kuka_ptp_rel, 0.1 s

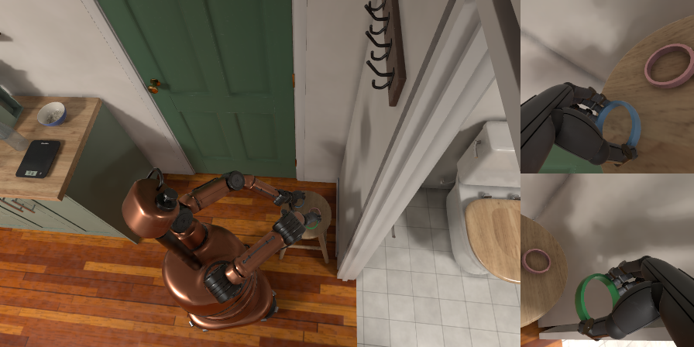R joints -2 64 -1 107 -142 40 141, 529 -118 664, 4 -8 -100, 99 -13 5, 59, tips 12 5 104, 18 77 105, 3 77 105, -11 72 102. L joints 18 103 27 56 -141 30 97, 603 59 493, 0 -3 -100, -100 -1 0, 59, tips 13 -5 105, 18 -76 105, 3 -77 105, -11 -71 102. Torso joints 25. Camera 96 -536 2317, 22 43 -88, 78 -62 -10

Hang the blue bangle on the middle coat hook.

R: PTP_REL {A1 -2.78, A2 -2.54, A3 -1.42, A4 1.61, A5 1.68, A6 0.55, A7 -3.11}
R: GRIP(44.4)
L: PTP_REL {A1 1.20, A2 -2.89, A3 1.82, A4 4.30, A5 -1.20, A6 1.39, A7 2.36}
L: GRIP(43.9)
